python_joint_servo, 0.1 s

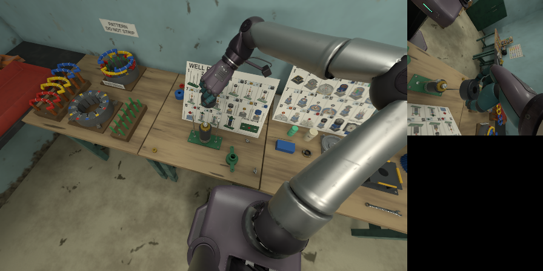R joints 20 40 65 88 7 78 -134, 405 274 311, 11 38 -92, -96 27 0, 35, tips 15 12 125, 15 79 125, 6 45 63, -10 42 56, -22 42 51. Torso joints 670. Base. Head 17 61. Camera 4 173 777, 46 14 -88, 29 -96 0
arm.servo_j([0.356, 0.696, 1.135, 1.537, 0.121, 1.366, -2.338])
arm.gripper.move(0.035)
arm.move_thumb(0.015, 0.012, 0.125)
arm.move_index(0.015, 0.079, 0.125)
arm.move_middle(0.006, 0.045, 0.063)
arm.move_ring(-0.010, 0.042, 0.056)
arm.move_little(-0.022, 0.042, 0.051)
torso.move(0.670)
base.move(0.000, 0.000, 0.000)
head.move(0.290, 1.066)

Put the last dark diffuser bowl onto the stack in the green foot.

arm.servo_j([0.320, 0.765, 1.104, 1.618, 0.073, 1.264, -2.389])
arm.gripper.move(0.019)
arm.move_thumb(0.016, 0.031, 0.122)
arm.move_index(0.017, 0.060, 0.122)
arm.move_little(-0.022, 0.042, 0.050)
